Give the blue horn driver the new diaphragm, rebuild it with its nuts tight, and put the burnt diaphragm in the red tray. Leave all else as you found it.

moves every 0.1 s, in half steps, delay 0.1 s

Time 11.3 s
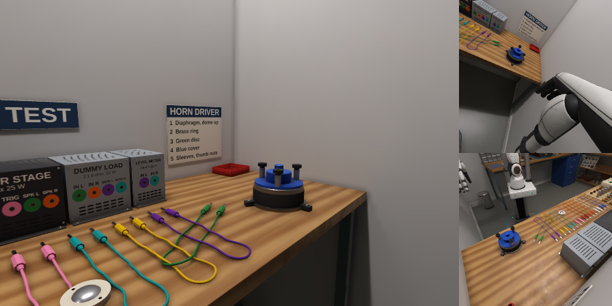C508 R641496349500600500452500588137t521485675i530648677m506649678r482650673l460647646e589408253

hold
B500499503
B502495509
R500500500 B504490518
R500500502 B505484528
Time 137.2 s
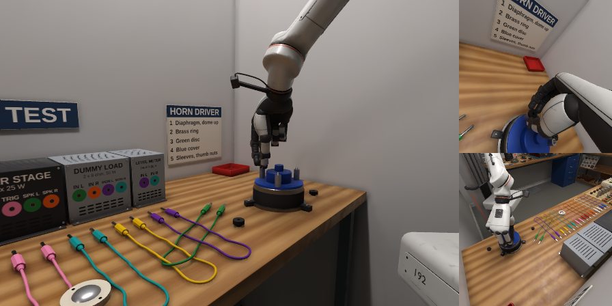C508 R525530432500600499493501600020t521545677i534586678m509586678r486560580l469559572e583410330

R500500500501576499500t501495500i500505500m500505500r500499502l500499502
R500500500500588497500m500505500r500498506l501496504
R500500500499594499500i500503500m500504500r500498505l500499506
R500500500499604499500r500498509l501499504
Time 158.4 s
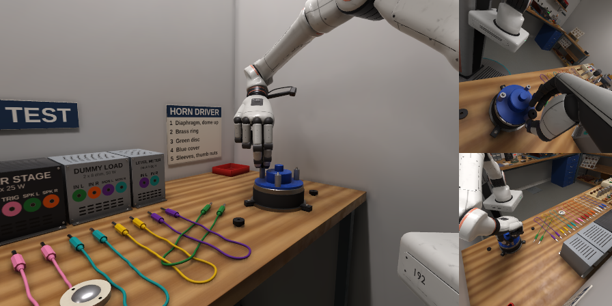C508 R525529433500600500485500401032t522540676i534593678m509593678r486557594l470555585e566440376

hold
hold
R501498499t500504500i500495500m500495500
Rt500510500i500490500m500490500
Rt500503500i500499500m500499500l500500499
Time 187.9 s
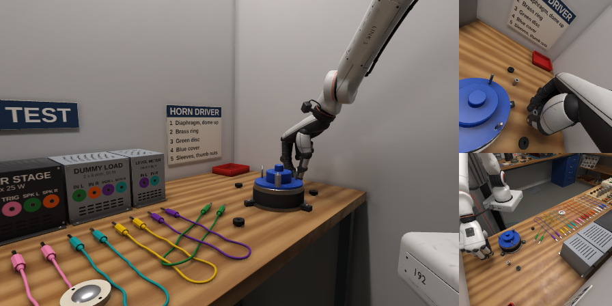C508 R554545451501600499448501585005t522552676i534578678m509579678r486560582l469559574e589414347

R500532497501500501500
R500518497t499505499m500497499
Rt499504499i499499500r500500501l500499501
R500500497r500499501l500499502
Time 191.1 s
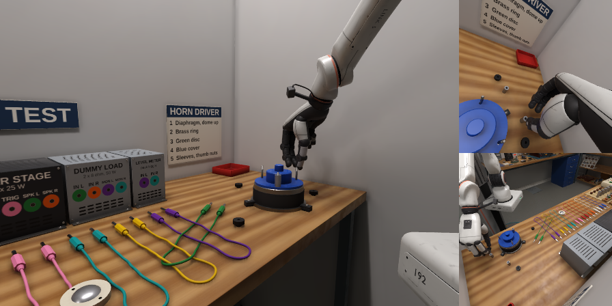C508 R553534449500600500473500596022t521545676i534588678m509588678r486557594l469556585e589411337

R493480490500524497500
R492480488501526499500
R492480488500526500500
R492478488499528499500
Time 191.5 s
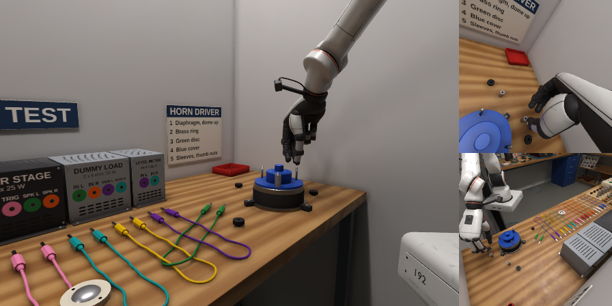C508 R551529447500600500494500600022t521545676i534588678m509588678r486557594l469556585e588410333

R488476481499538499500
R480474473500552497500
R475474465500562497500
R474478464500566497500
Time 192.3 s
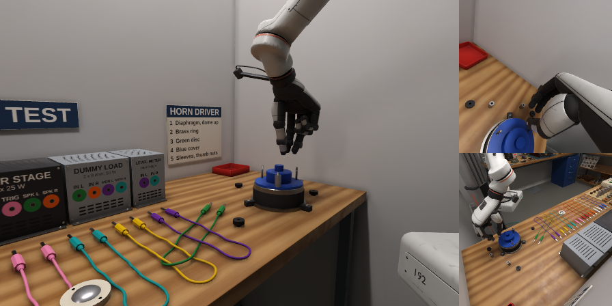C508 R543520434499600501571499571022t521545676i534588678m509588678r486557594l469556585e581411332

R476502451496568498500
R474502450497566500500
R476504446496564501500
R477506444494564500500
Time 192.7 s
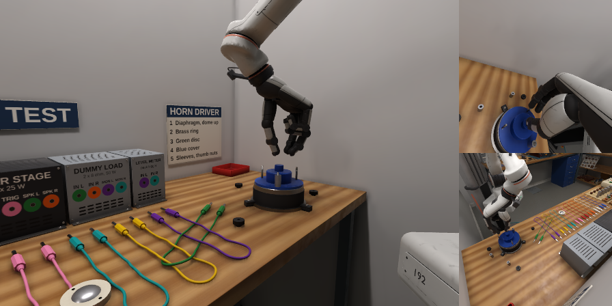C508 R537520424500600502596499528022t521545676i534588678m509588678r486557594l469556585e572414339

R479510443494560500500
R480512444496550501500
R486520456496538501500
R491532467496528501500
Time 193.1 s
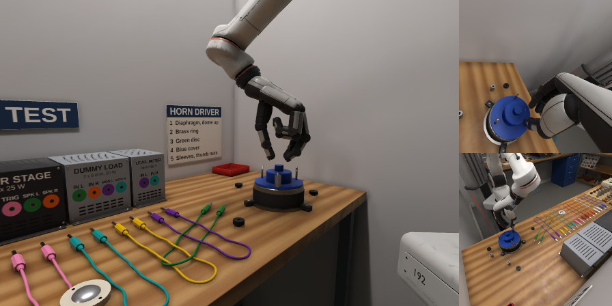C508 R533522413501600501599500486022t521545676i534588678m509588678r486557594l469556585e566418343

R495546480496514501500
R499554490
R500550497499500501500
R501534499
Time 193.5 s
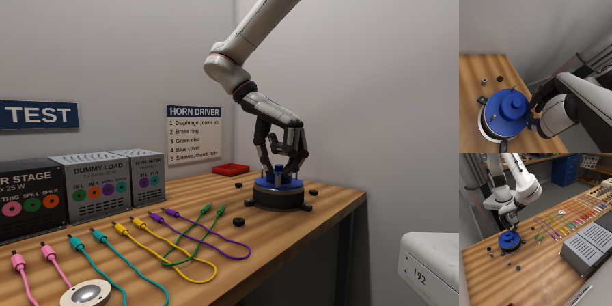C508 R532531410501600500597499477022t521545676i534588678m509588678r486557594l469556585e562421347

R502518496
hold
R501498499
hold
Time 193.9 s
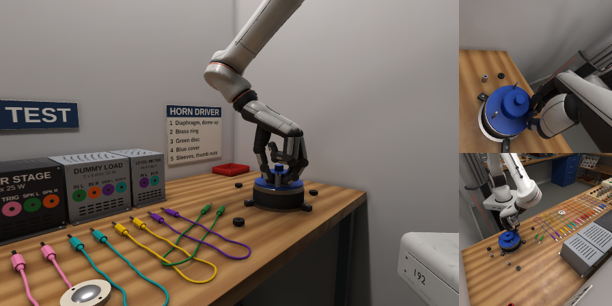C508 R532536409500600500597500477022t521545676i534588678m509588678r486557594l469556585e561422348

Rm500498499
R500498500t500504500i500496500m500494499
Rm500495500
Rt500504500i500495500m500496500
Rt500504500i500495500m500495500
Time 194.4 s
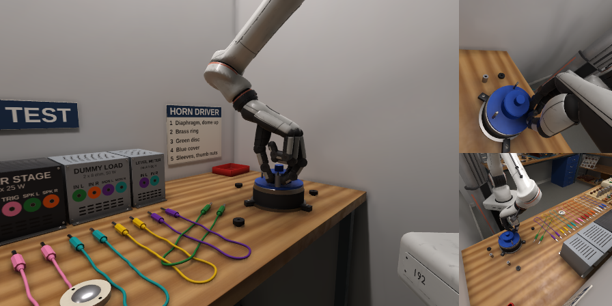C508 R532536410500600500597500477015t522548676i534585678m509583678r486557594l469556585e561422348

Rt500504500i500495500m500495500
Rt500501500i500495500m500499500
Rt499499500i500494500m500501500
Ri500494500
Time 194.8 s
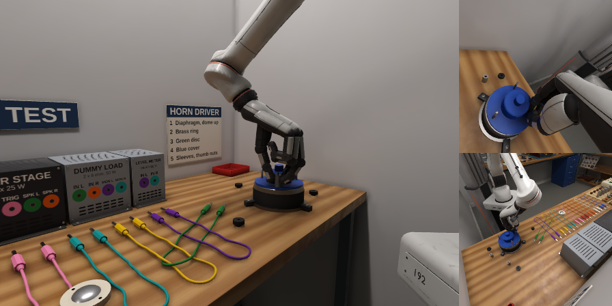C508 R532536409500600500597500477008t522551677i534580678m509580678r486557594l469556585e561422348

R501488499t500504499i499499499m500497499
R501472499t501509498i499499499m499496499r500501496l501500497
R500460500t501507498i499501499r500500496l501501496
R500458500i500499499m500498499r500500496
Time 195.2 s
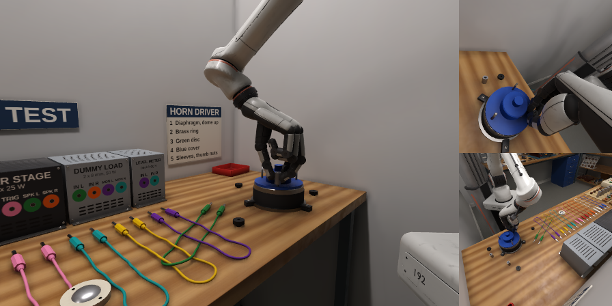C508 R532533410500600500597500477006t521551677i534577678m509580678r486557593l470556584e562421347

R496456496500502500500t501504499r500500496l500501496
R489456491500504500500i499497499m500497499r500500496
R467472476500508500500t501505499r500501496l500501497
R442492462500514500500i499497499r499501497l500501497
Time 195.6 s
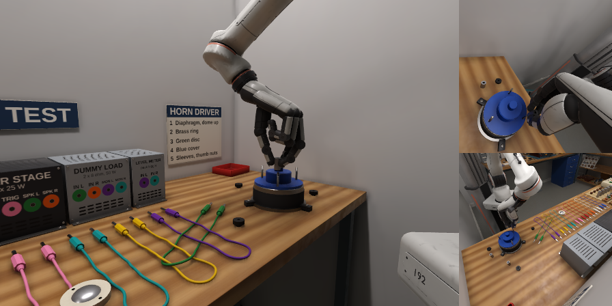C508 R531524409500600500597500476006t522552676i534578678m509580678r486557587l470557578e564419345

R432522454500518500500m500497498r499501497l500501497
R438552454500522500500r500501497
R456576465500522500500t500506498r500502498
R475590477499520501500m500497499l501500499
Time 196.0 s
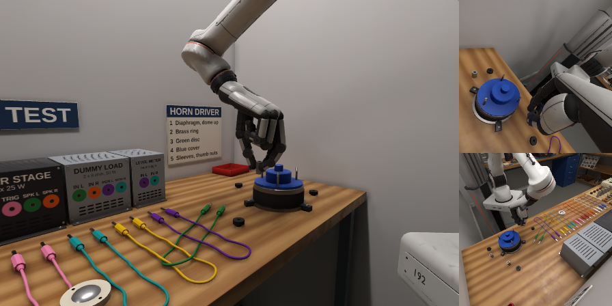C508 R519526401500600500594500465006t522552677i533578678m509579678r486558583l469558575e556424346

R489588488498516504500
R499576496498510504500
R501554499
R503536497
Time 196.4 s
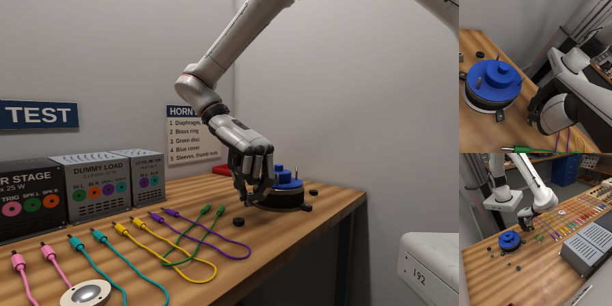C508 R513546397501600500588499452006t522552676i533578678m509580678r486560582l470558574e549431351

R503520497
Rt500505499r500501499
Rt500503499i500498499m500498499r499500500l500500501
Rr500500501
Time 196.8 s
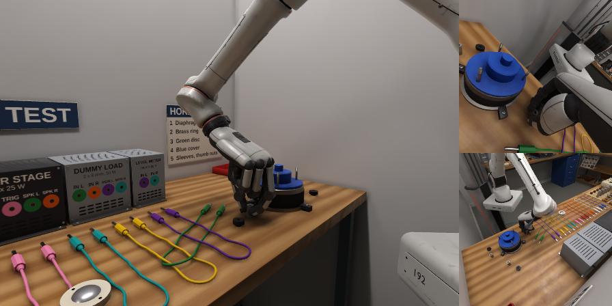C508 R514552397500600500588500452006t522552676i533578678m509579678r486560582l470558574e548432353

Ri500499500r500499502
Rt500502500m500499500r501500500
Rt500500501i499500500m500501500r500501499l500500499
Rt500499500i500501500
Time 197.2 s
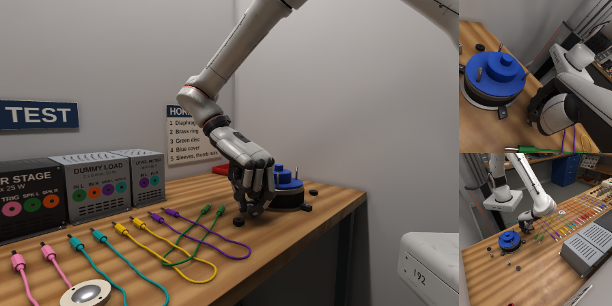C508 R514552397500600499588500452006t522551676i534578678m509579678r486559583l469558575e548432353

Rt500498500i500502500m500502500
Rt500498499i500503500m500503500
Rt500496500i500504500m500504500
Rt500497500i500505500m500504500r500499502l501500502
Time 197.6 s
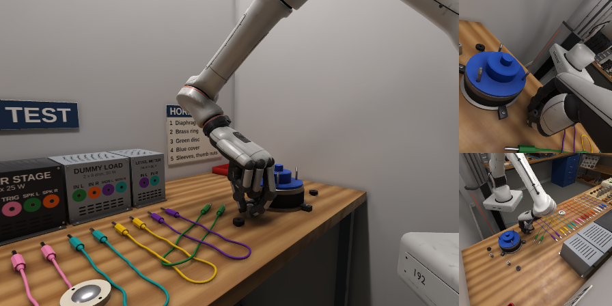C508 R514552397500600499588500452011t521549677i534580678m509582678r486560582l469558574e548432353

Rt500499500i500504500m500503500r500498506l500500504
Ri500503500r500500505l501498507
Rr499501505l500499504
Rr500500503l500500502
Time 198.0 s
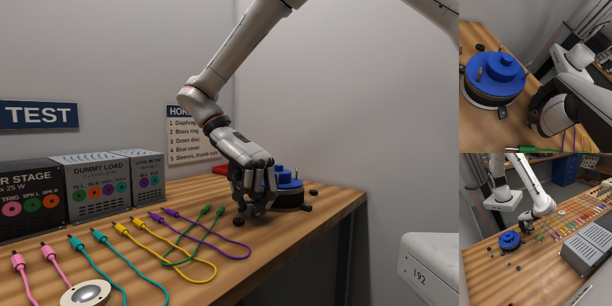C508 R514552397500600500588500452018t521547676i534586678m509586678r486559588l469557580e548432353

Rr500500503l500500502
Rr500499502
Rr500499502l501500502
R501486499l501499502
R501468499r500499502
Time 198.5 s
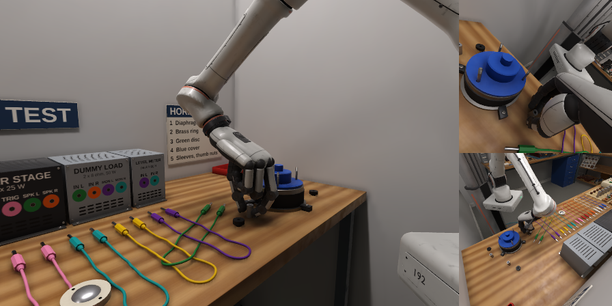C508 R514551397500600499588500452018t521547676i534586678m509586678r486559592l469557583e548432353

R501462499
R501466499r500499501
R503478500
hold
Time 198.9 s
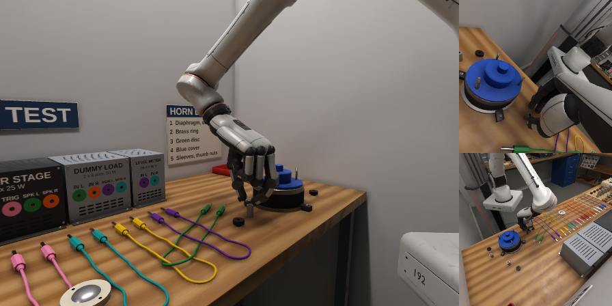C508 R514544397499600500588501452018t521547676i534586678m509586678r486557593l470556584e551429351

hold
R500478497t500498500i500501500m500501500
R501452499501498499500t500493500i500507500m500507500
R501426501500494500500t500488500i500512500m500512500
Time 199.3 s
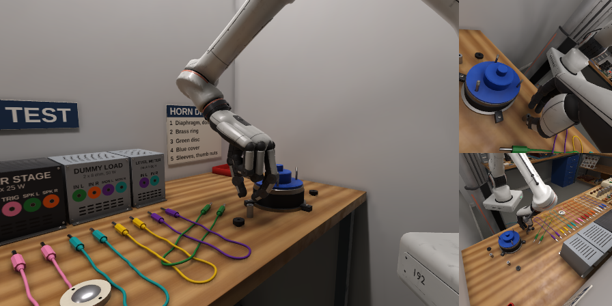C508 R514542397500600499588500452018t521547676i534586678m509586678r486557593l470556584e551429350

R501414501500494500500t500484500i500516500m500516500
R503418503500494500500t500483500i500517500m500517500
R507434507501494499500t500483500i500517500m500517500
R518464525500494497500t500488500
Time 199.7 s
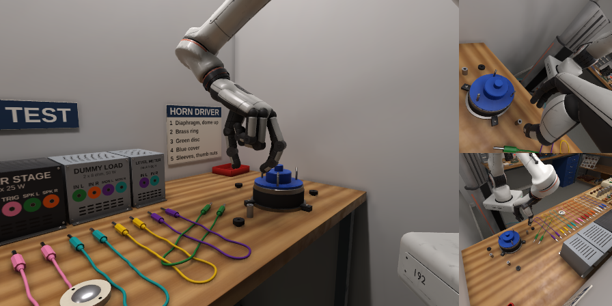C508 R514524398499600500590501457059t521527677i534607678m509607678r486557593l470556584e556424346

R531486548499494499500
R552500569499492499500
R566500581500490500500
R567502577503492500500
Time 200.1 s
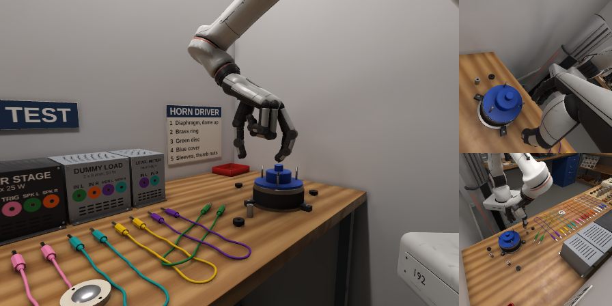C508 R522521409500600499592500462076t521518677i534615678m509615678r486557593l470556584e558424349

R563510567503492500500
R547522544
R530534526501498499500
R515548510
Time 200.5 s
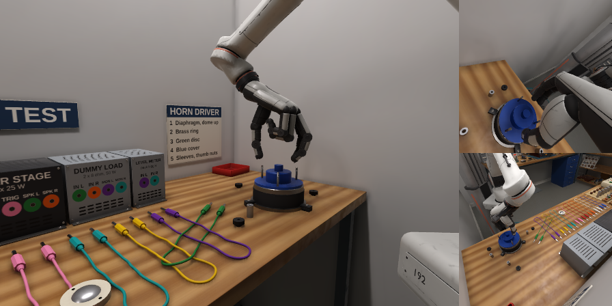C508 R534524422499600499594501466076t521518677i534615678m509615678r486557593l470556584e562424353

R504556502
R500546497
R500530497
R501512499
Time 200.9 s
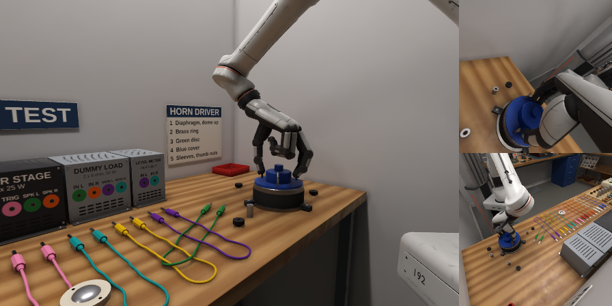C508 R535534423500600499594500466076t521518677i534615678m509615678r486557593l470556584e560427357

hold
hold
hold
R501500499500498500500t500508500i500494500m500494500
R500500500t500513500i500489500m500489500
